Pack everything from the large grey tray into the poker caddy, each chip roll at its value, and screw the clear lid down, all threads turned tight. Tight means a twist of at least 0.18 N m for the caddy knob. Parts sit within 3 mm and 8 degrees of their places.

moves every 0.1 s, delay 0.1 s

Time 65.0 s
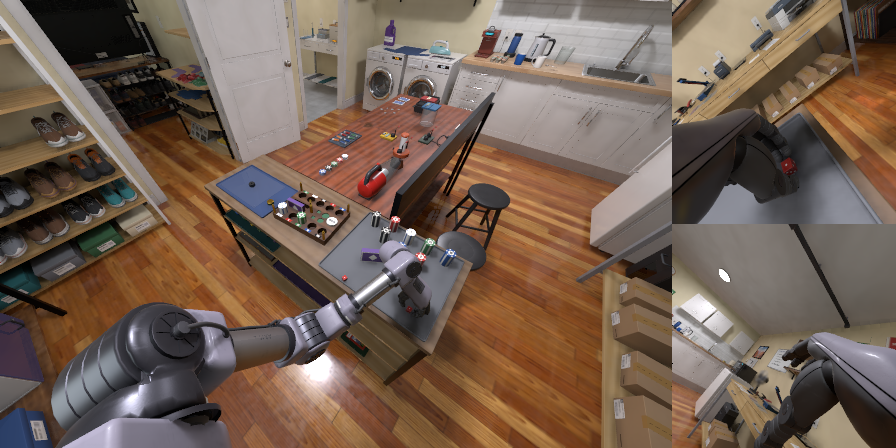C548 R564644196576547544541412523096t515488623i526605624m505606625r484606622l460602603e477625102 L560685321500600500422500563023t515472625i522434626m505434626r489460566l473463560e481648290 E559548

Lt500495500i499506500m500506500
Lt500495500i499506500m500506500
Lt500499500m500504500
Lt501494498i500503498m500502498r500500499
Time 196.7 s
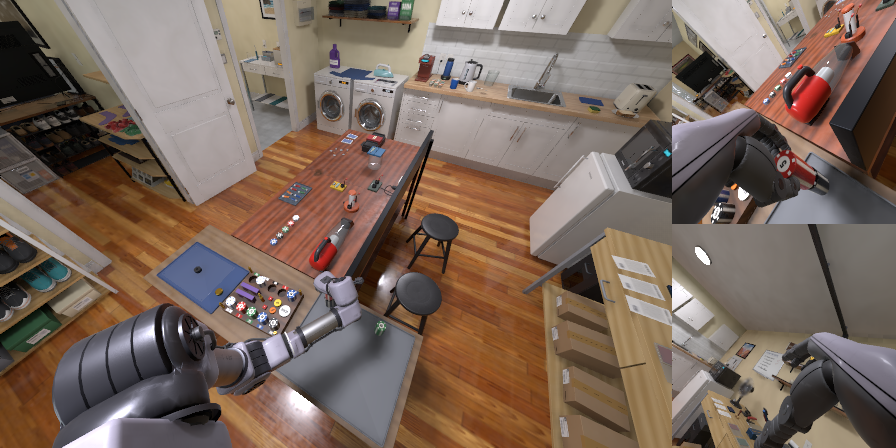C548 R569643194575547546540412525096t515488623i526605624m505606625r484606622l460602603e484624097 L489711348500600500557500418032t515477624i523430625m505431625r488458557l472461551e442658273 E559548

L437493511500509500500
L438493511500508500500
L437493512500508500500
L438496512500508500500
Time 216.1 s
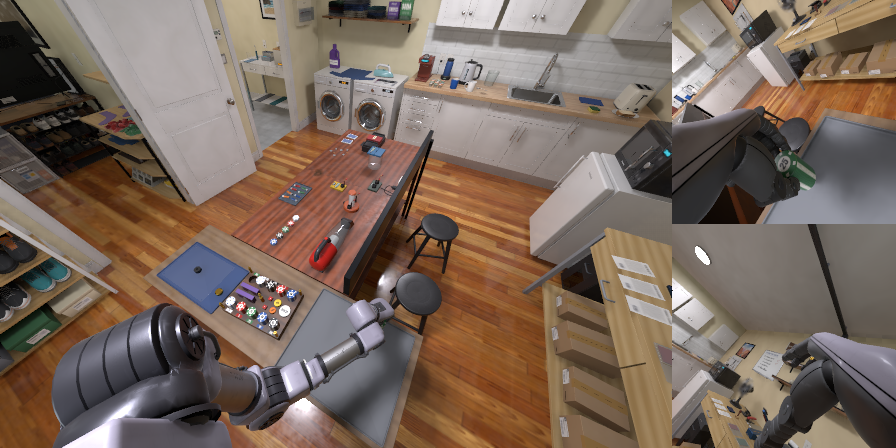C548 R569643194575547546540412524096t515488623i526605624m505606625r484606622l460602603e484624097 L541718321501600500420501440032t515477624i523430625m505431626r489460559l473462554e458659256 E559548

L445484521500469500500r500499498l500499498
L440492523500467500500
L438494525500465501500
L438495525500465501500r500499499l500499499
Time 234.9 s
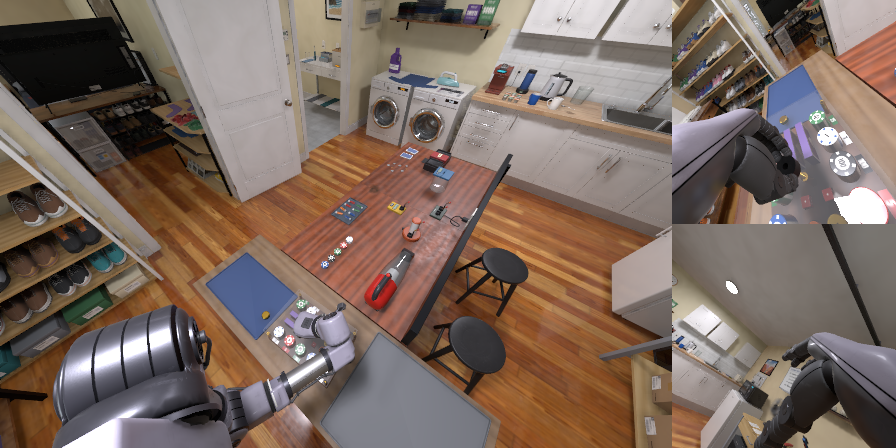C549 R564643199576547545541412524096t515488623i526605624m505606625r484606622l460602603e479624103 L475716318500600500591501459022t515473624i522436625m505435625r488458556l472460551e438658253 E559548

L500504500
L500504500
hold
L500500501
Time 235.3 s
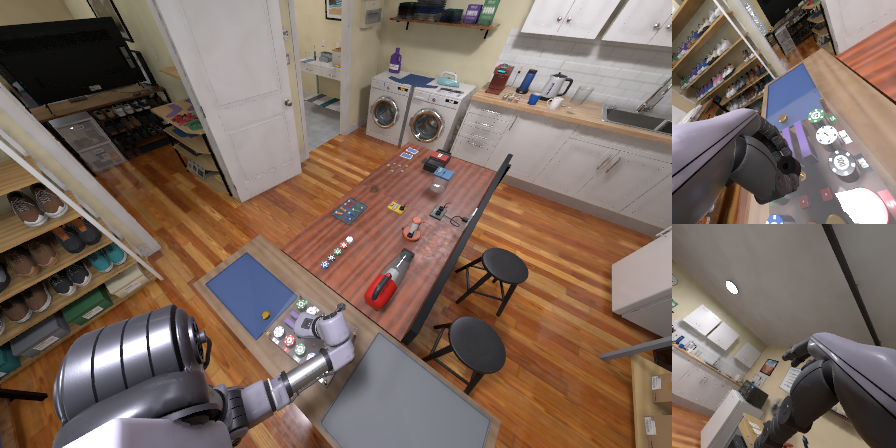C549 R564642199576547545541412524096t515488623i526605624m505606625r484606622l460602603e479624103 L475717318500600500592501460022t516473624i522436625m505435625r488457556l472460551e439658253 E559548

hold
hold
hold
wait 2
L500503500498502500500
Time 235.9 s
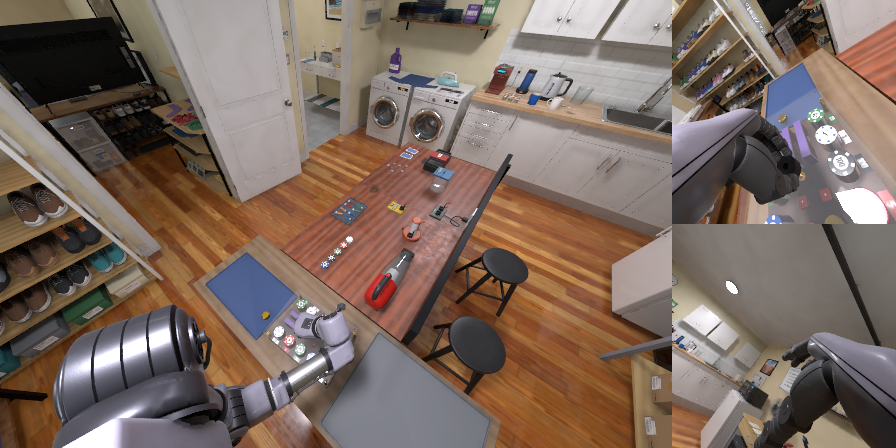C549 R564642199576547545541412524096t515488623i526605624m505606625r484606622l460602603e479624103 L475718318500600500592500460022t516473624i522436625m505435625r488457556l472460551e439658254 E559548

L500506500497503501500
L501508500497504502500
L501508500497503502500
L501505500
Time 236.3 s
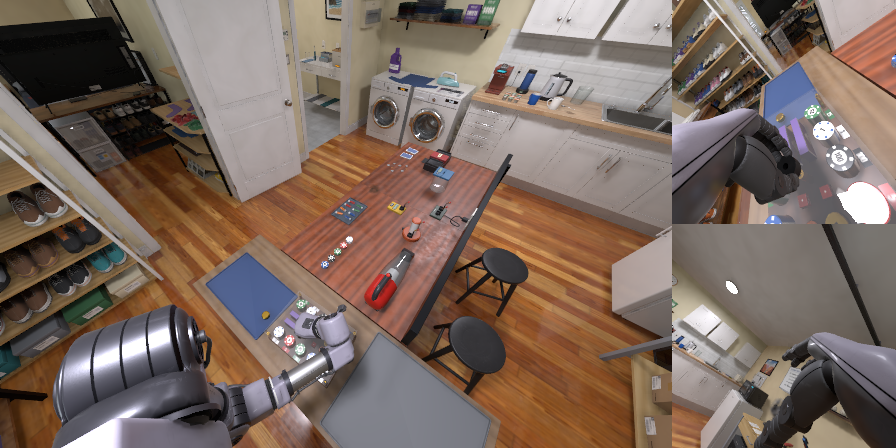C549 R564642199576547545541412524096t515488623i526605624m505606625r484606622l460602603e479624103 L475721318498600496590501456022t516473624i522436625m505435625r488457556l472460551e439658255 E559548

L500502501499499500500
L500500500500497500500
L500500500500496500500
hold
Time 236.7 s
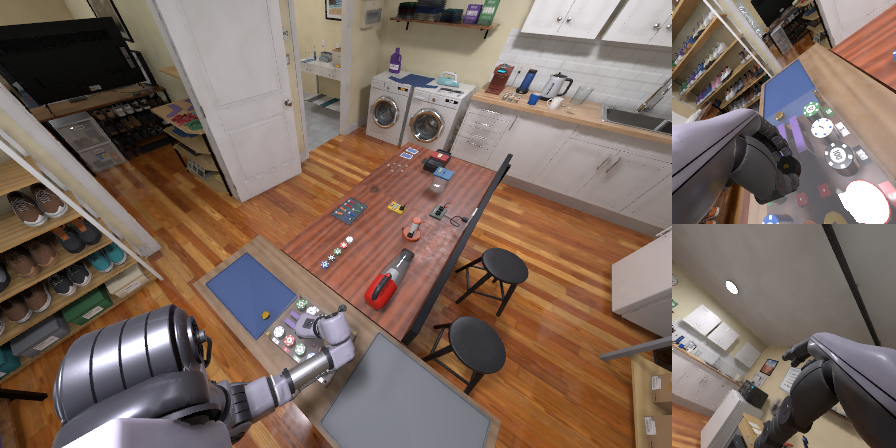C549 R564642199576547545541412524096t515488623i526605624m505606625r484606622l460602603e479624103 L475722318498600495591500459022t516473624i522436625m505435625r488457556l472460551e440658256 E559548

hold
L500500500500502500500
L500500500500503500500t501476492i499513496m500510496
L500500500500504500500
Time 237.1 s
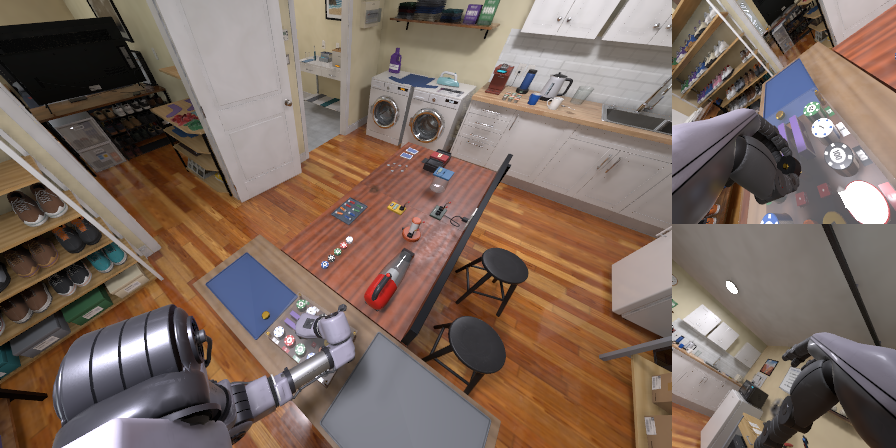C549 R564642199576547545541412524096t515488623i526605624m505606625r484606622l460602603e479624103 L475722318497600496590500457022t516473624i522436625m505435625r488457556l472460551e440658256 E559548

hold
L500500500
L500500500500499500500
L500500500500497500500
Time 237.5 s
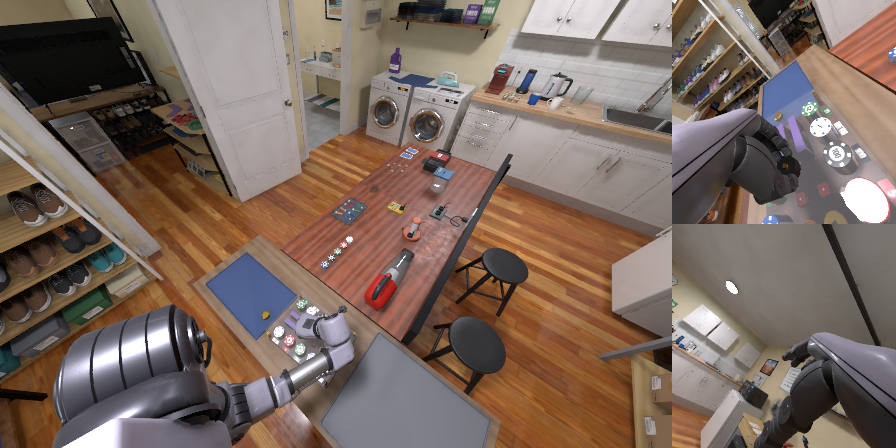C549 R564642199576547545541412524096t515488623i526605624m505606625r484606622l460602603e479624103 L475722318497600496590500455022t515473624i522436625m505435625r488457556l472460551e440658255 E559548

L500500500500496500500
hold
hold
L500500500500501500500
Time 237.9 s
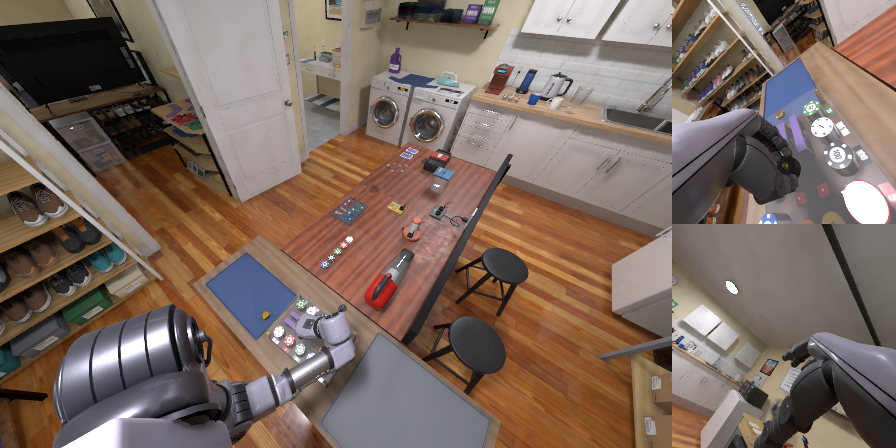C549 R564642199576547545541412524096t515488623i526605624m505606625r484606622l460602603e479624103 L475722318498600496591500459022t514473624i522436625m505435625r488457556l472460551e440658256 E559548

L500500500500503500500
L500500500499503500500
L500499500499502500500
hold
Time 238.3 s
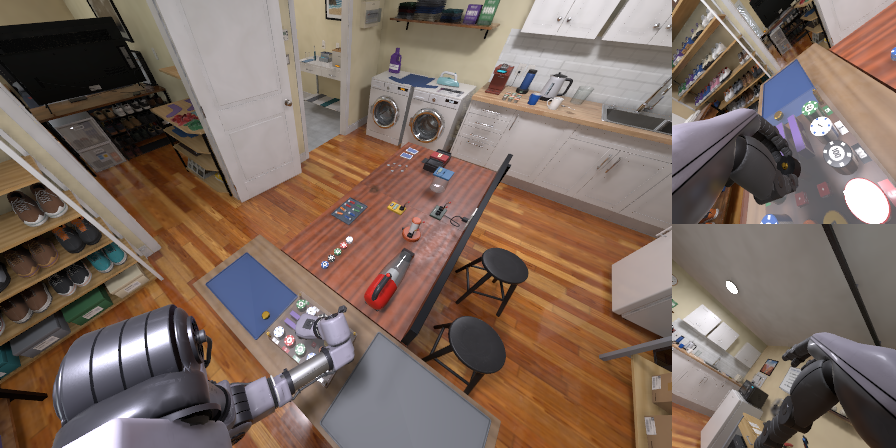C549 R564642199576547545541412524096t515488623i526605624m505606625r484606622l460602603e479624103 L475723318497600495590500456022t514473624i522436625m505435625r488457556l472460551e440658256 E559548

L500500500500499500500
L500500500500498500500t504476492
L500500500500497500500
hold
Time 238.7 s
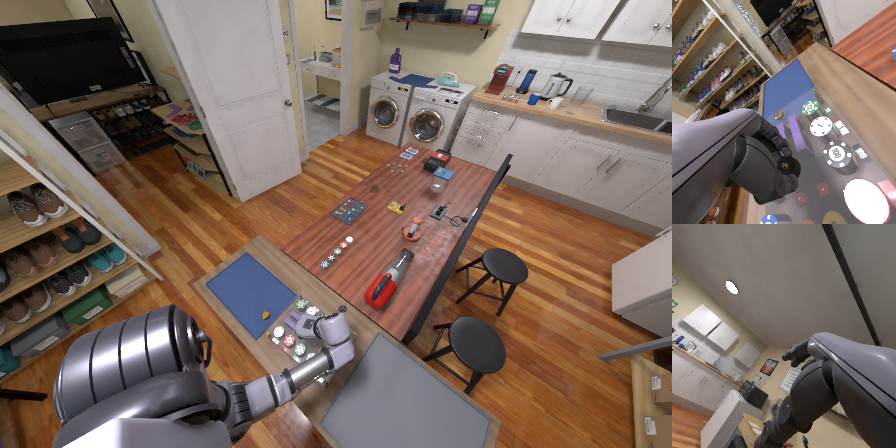C549 R564643199576547545541412524096t515488623i526605624m505606625r484606622l460602603e479624103 L475723318497600495591500458022t514473624i522436625m505435625r488457556l472460551e440658256 E559548

L500501500
L500501500500501500500
L500501500500502500500
L500503500501501499500
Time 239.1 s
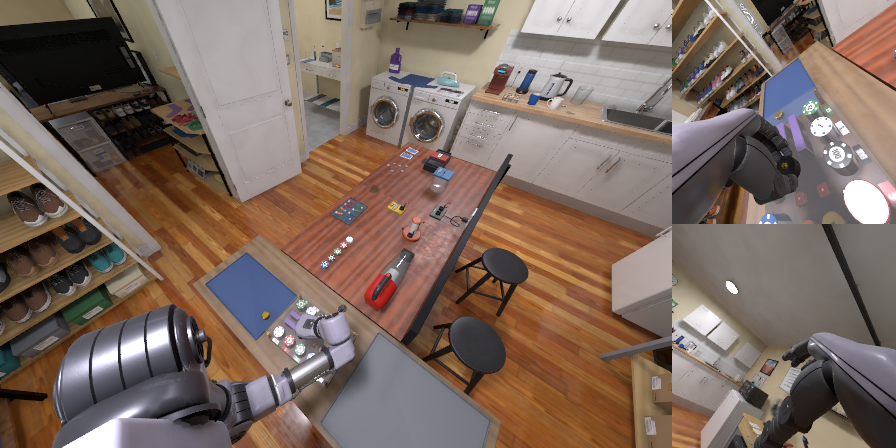C549 R564643199576547545541412524096t515488623i526605624m505606625r484606622l460602603e479624103 L475723318497600495590500457022t514473624i522436625m505435625r488457556l472460551e440658256 E559548

L500504500502500499500
L500506499503500498500
L500507499503500498500
hold
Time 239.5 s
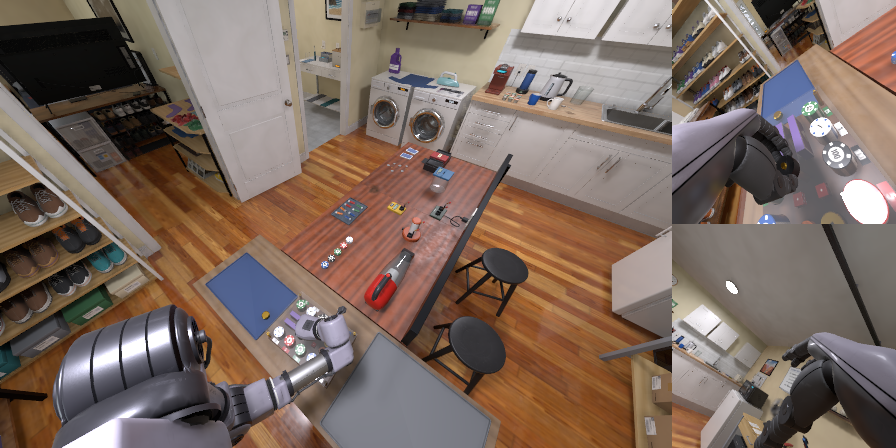C549 R564643199576547545541412524096t515488623i526605624m505606625r484606622l460602603e479624103 L475723318499600499590500457022t514473624i522437625m505435625r488457556l472460551e439658254 E559548

L500506499501500499500
hold
hold
Lt502482495i499509498m500508497
